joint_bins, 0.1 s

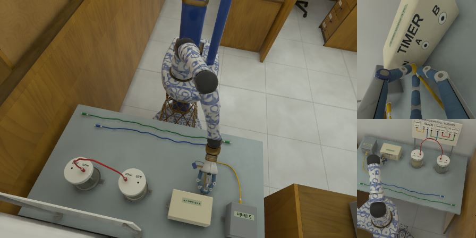R joints -22 67 11 95 39 -51 157, 679 235 43, 88 -1 -48, -48 0 -88, 13, tips 0 -20 146, 8 4 146, -13 6 147. Torso joints 572. Base. Camera 951 83 1102, -52 -4 -85, -19 98 7

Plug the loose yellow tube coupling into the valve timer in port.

128 126 128 130 128 128 128 55 128 128 128 129 129 128 128 128 128 128 128 128 128
